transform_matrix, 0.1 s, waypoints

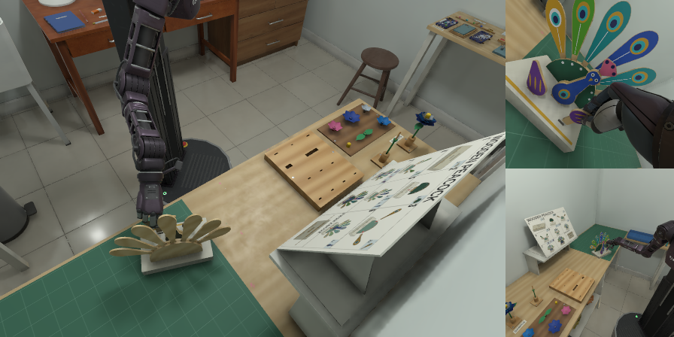R 153 -676 54, -14 -31 -94, 42 -88 22, 0, tips 13 34 104, 20 43 106, 5 44 105, -8 36 47, -18 35 42. Base. Camera 415 -1030 791, -2 63 -78, 99 13 8
matrix: 0.895 0.424 -0.139 0.153 0.368 -0.877 -0.308 -0.676 -0.252 0.224 -0.941 0.054; gripper: 0.000; thumb: 0.013 0.034 0.104; index: 0.020 0.043 0.106; middle: 0.005 0.044 0.105; ring: -0.008 0.036 0.047; little: -0.018 0.035 0.042
base: 0.000 0.000 0.000

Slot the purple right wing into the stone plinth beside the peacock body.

matrix: 0.895 0.424 -0.139 0.155 0.368 -0.877 -0.307 -0.676 -0.252 0.224 -0.941 0.055; thumb: 0.020 0.073 0.077; index: 0.013 0.019 0.092; middle: 0.003 0.024 0.091; ring: -0.008 0.035 0.048
